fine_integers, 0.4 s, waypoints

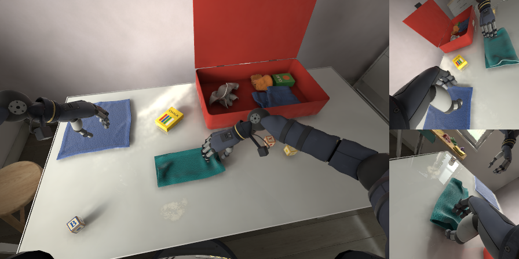R 457 -83 28, -3 12 -99, -19 97 12, 48, tips 15 16 124, 21 80 125, 4 79 125, -12 76 122, -28 78 110. L 488 322 167, 5 -5 -100, -69 73 -7, 40, tips 15 -19 124, 21 -74 126, 4 -74 125, -13 -75 122, -28 -76 109. Base. Head 0 54. Camera 124 0 666, 59 0 -81, 0 -100 0
45658,-8278,2765,3047,-31045,-1900,4844,1460,1609,12425,2076,7961,12463,380,7946,12504,-1245,7604,12161,-2806,7765,10976,48764,32236,16741,-11505,28915,-949,3984,1459,-1925,12417,2086,-7413,12556,366,-7405,12507,-1279,-7518,12160,-2777,-7630,10929,0,0,0,-11,9409

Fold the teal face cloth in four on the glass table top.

45678,-8932,2877,3063,-30978,-2543,4437,1459,1709,12426,2078,7662,12543,381,7639,12514,-1231,7701,12162,-2796,7926,10962,48755,32228,16739,-11506,28913,-946,4011,1472,-1901,12418,2083,-7472,12553,369,-7412,12503,-1276,-7524,12157,-2773,-7649,10929,17,0,3,-38,9398
